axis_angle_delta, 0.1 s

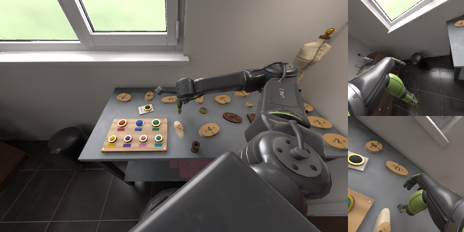R 436 -329 71, 0 0 -100, 79 -62 0, 53, tips 15 13 125, 23 81 126, 6 81 126, -10 40 66, -22 39 60. L 424 418 361, 0 0 -100, -100 0 0, 96, tips 15 12 123, 21 -106 124, 4 -106 125, -13 -107 122, -28 -104 102. Base. Head -35 49. Camera 85 -44 521, 53 -37 -76, -57 -82 0

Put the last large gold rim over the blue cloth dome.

right position: -2.0 -5.1 0.0; rotation: 0.00 0.00 -1.00 8.5; gripper: 5.3; thumb: 0.0 0.0 0.0; index: 0.0 0.1 -0.1; middle: 0.0 0.1 -0.1; ring: 0.0 0.0 0.0; little: 0.1 0.0 -0.1
left position: 0.0 0.0 0.0
base: 0.0 0.0 0.0
